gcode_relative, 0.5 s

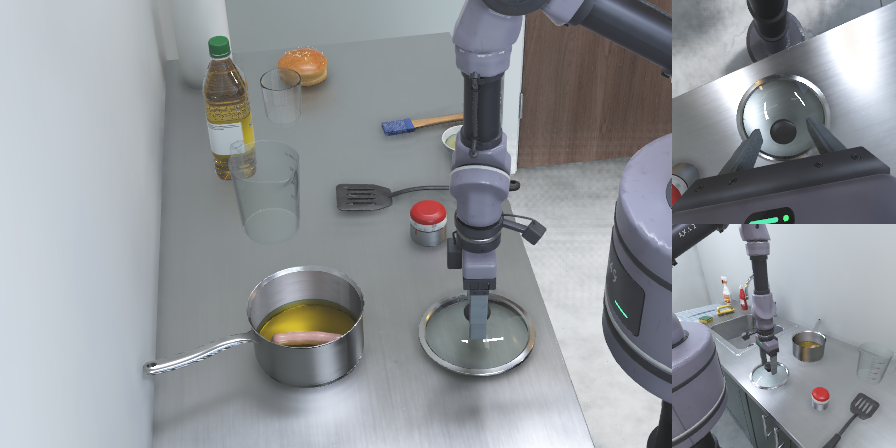R 350 -77 54, 0 0 -100, 15 99 0, 75. Camera 612 1128 1254, -4 -77 -64, -99 10 -6

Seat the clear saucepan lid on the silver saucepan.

G91 G1 X0.0 Y0.0 Z-0.3 A0.0 B0.0 C0.0 S30.3
